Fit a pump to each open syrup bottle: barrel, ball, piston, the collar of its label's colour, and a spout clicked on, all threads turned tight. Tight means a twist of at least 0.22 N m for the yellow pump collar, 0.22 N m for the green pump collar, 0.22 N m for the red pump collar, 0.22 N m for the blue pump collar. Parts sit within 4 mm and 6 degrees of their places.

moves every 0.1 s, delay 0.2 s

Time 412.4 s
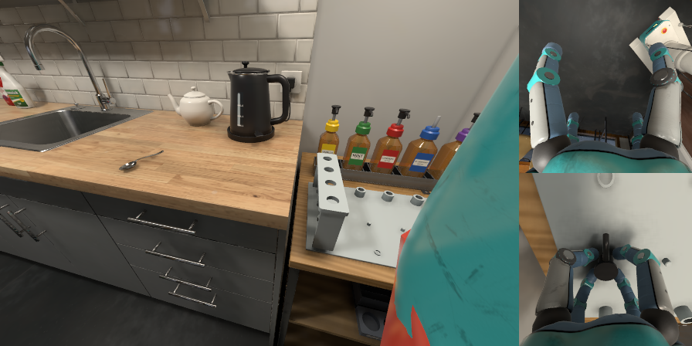C533 R642602326500600501449499586029t500479623i521500623m500521623r479500623e629516263 L369534244500600500568500574126t500573623i573500623m500427623r427500623e383482173 E453533

Rt500505500i494500500m500494500r506500500
R500499500t500501499i498500499m500498499r502500499
Rt500505497i491500495m500491495r509500495
Rt500510494i484500491m500484491r516500491
Rt500514493i479500488m500480489r521500488
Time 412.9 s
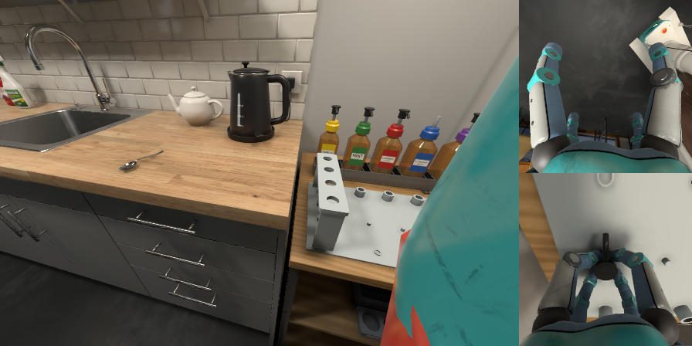C533 R642602326500600501449499586019t500484624i516500624m500517624r484500624e629516263 L369534244500600500568500574126t500573623i573500623m500427623r427500623e383482174 E453533

R500498500t500513493i480500489r520500489
R500491500i481500489
R500481501m500480489
R500469509t500511494
R500462519
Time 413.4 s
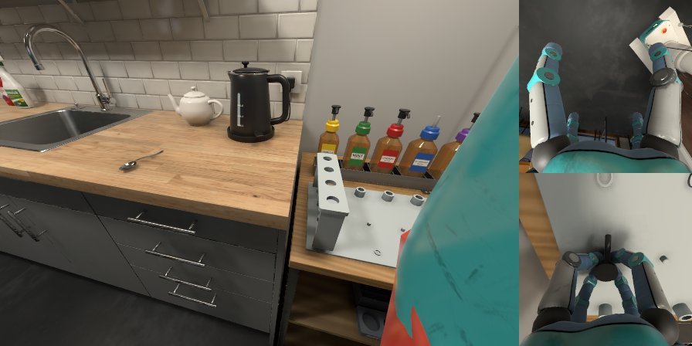C533 R642600326500600501450499586016t500486622i514500623m500516623r485500623e630515263 L369534244500600500568500574126t500573623i573500623m500427623r427500623e383482173 E453533

R499460528
R498461533
R498461536
R499462536
R499462535500500499500
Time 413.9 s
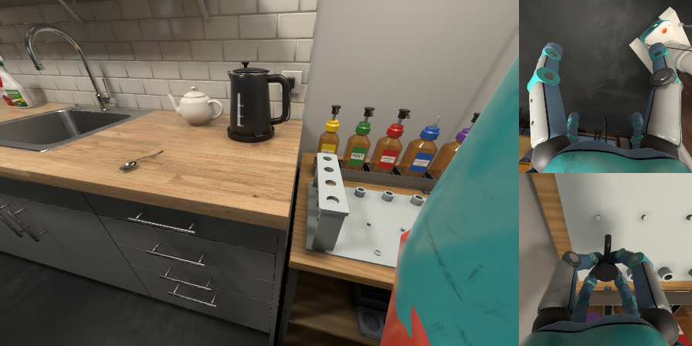C533 R641580340500600501449499586016t500486622i514500623m500516623r485500623e634507269 L369534244500600500568500574126t500573623i573500623m500427623r427500623e383482173 E453533

R498461535
R498461536
R499461536
R499462535
R499462535
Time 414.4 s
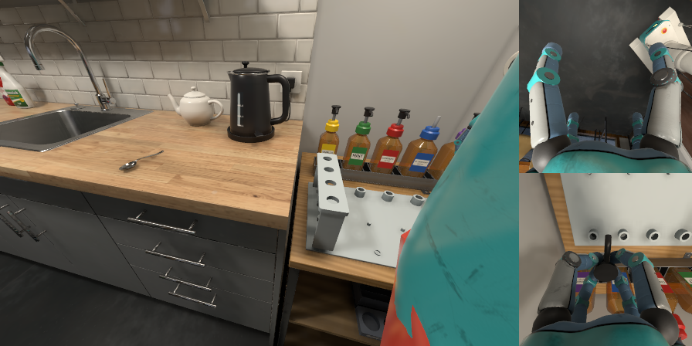C533 R640559359501600501449500586016t500486622i514500623m500516623r485500623e635498286 L369534244500600500568500574126t500573623i573500623m500427623r427500623e383482173 E453533

R499463537
R499465539
R498470542
R499477543
R499486540
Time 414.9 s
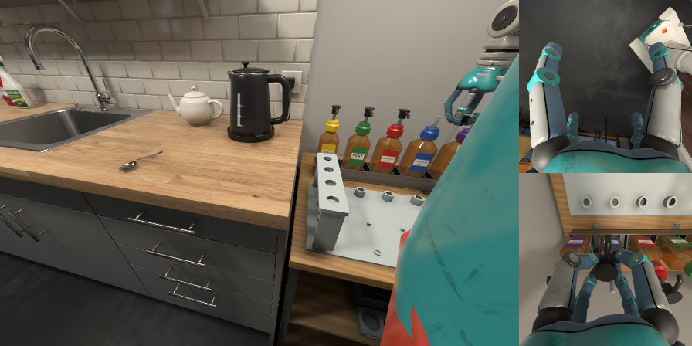C533 R639540379500600501449500586016t500486622i514500623m500516623r485500623e630489305 L369534244500600500568500574126t500573623i573500623m500427623r427500623e383482173 E453533

R500494535501500499500
R501499527
R502501519i482501490m499480489r520501488
R501501511
hold
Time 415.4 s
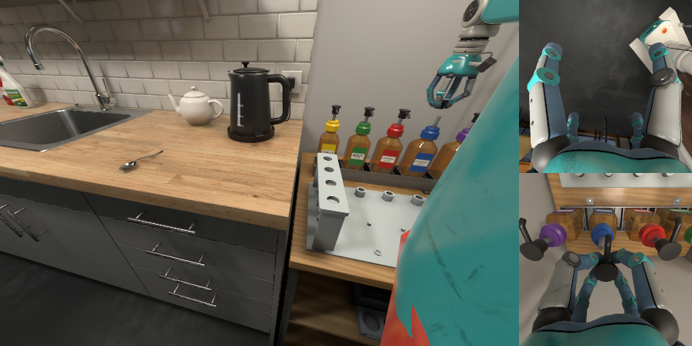C533 R638537398501600501449500586016t500486622i514500623m500516623r485500623e614483328 L369534244500600500568500574126t500573623i573500623m500427623r427500623e383482173 E453533

hold
hold
hold
hold
hold
R500500499
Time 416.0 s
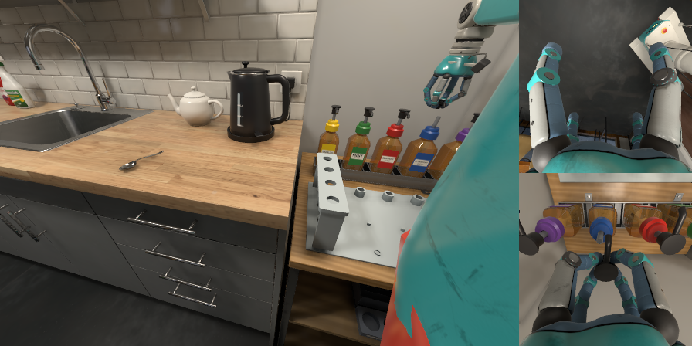C533 R638537400501600501449500586016t500486622i514500623m500516623r485500623e608483333 L369534244500600500568500574126t500573623i573500623m500427623r427500623e383482173 E453533

Ri482501490m499480489r520501489
Ri482501490m499480489r520501489
Ri482501490m499480489r520501489
Ri482501490m499480489r520501489
R501500498i482501490m499480489r520501489
R502503491500498500500i482501490m499480488r520501488
R502506486500496500500i482502490m499480488r520501488
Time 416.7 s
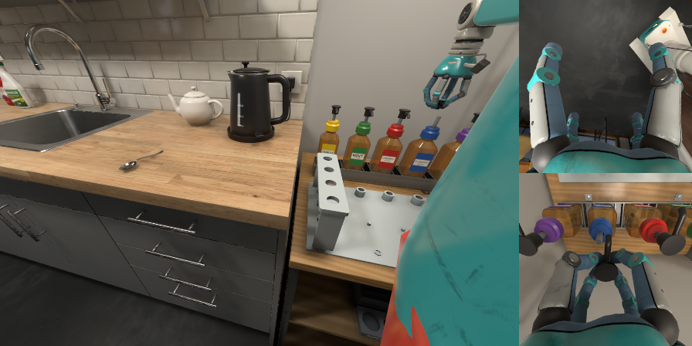C533 R638538400501600501449500586016t500486622i514500623m500516623r485500623e608483333 L369534244500600500568500574126t500573623i573500623m500427623r427500623e383482173 E453533

R503507485500496500500i482502490m499480489r520502489
R502508489i482502490m499481489r520502489
R501510495500499501500i482502490m499481490r520502489
R500509499i482502490m498481490r520502489
R500505500i482502490m498481490r520502489
